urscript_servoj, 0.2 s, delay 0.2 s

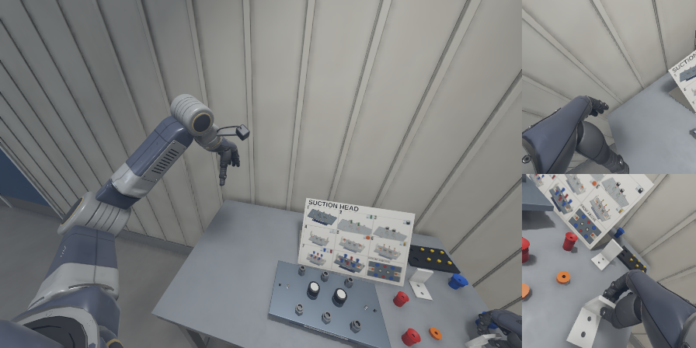R joints 74 56 -58 36 81 -63 -71, 464 -595 75, 0 0 -100, 96 27 0, 6, tips 15 35 125, 24 55 126, 6 56 126, -10 40 66, -21 39 59. L joints 44 89 -51 87 63 -99 32, 563 241 467, 0 0 -100, -100 0 0, 96, tips 15 12 123, 21 -106 124, 4 -106 125, -13 -107 122, -28 -104 102. Torso joints 734. Base. Camera 121 21 767, 82 21 -54, 25 -97 0
servoj([1.2906, 0.9724, -1.0047, 0.6362, 1.4092, -1.1006, -1.2406]) # right
rq_move(240) # right
set_thumb([0.015, 0.035, 0.125]) # right
set_index([0.024, 0.055, 0.126]) # right
set_middle([0.006, 0.056, 0.126]) # right
set_ring([-0.010, 0.040, 0.066]) # right
set_little([-0.021, 0.039, 0.059]) # right
servoj([0.7622, 1.5540, -0.8951, 1.5217, 1.0916, -1.7198, 0.5570]) # left
rq_move(0) # left
set_thumb([0.015, 0.012, 0.123]) # left
set_index([0.021, -0.106, 0.124]) # left
set_middle([0.004, -0.106, 0.125]) # left
set_ring([-0.013, -0.107, 0.122]) # left
set_little([-0.028, -0.104, 0.102]) # left
set_torso([0.734])
set_base([0.000, 0.000, 0.0000])

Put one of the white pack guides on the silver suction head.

servoj([1.3427, 1.0694, -1.0261, 0.7777, 1.4321, -1.2502, -1.1655]) # right
rq_move(255) # right
set_thumb([0.016, 0.048, 0.120]) # right
set_index([0.023, 0.049, 0.123]) # right
set_middle([0.006, 0.049, 0.122]) # right
set_ring([-0.010, 0.040, 0.060]) # right
set_little([-0.020, 0.040, 0.055]) # right
servoj([0.7619, 1.5553, -0.8941, 1.5205, 1.0924, -1.7206, 0.5566]) # left
set_base([0.000, 0.000, -0.0001])
